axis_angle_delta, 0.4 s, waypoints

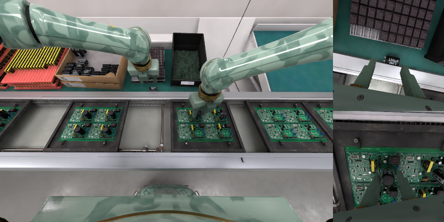R 461 -139 88, 0 0 -100, 25 -97 0, 34. L 610 85 138, 35 -1 -94, 1 -100 1, 50. Base. Head 0 57. Camera 211 0 497, 54 0 -84, 0 -100 0

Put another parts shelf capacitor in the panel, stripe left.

right position: 0.0 0.0 1.5; rotation: 0.70 0.06 0.71 0.7; gripper: 3.8
left position: 0.1 -0.6 -1.7; gripper: 5.3
base: 0.0 0.0 0.0
